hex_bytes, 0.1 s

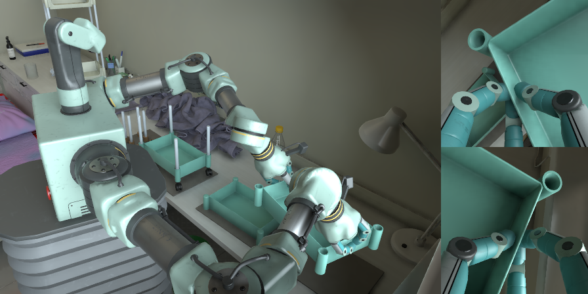R 308 606 616, 53 81 26, 44 0 -90, 0, tips 0 -7 146, 8 6 144, -5 6 146. L 200 607 839, 53 81 26, 44 0 -90, 0, tips 0 8 146, 6 -5 146, -6 -5 146. Base. Camera 1699, 1 51 86, 100 -2 0

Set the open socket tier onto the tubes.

7FF805802800800800F9D800800800800800800800800800800800800800800800F2F8008008008008008007F38008007C295382A
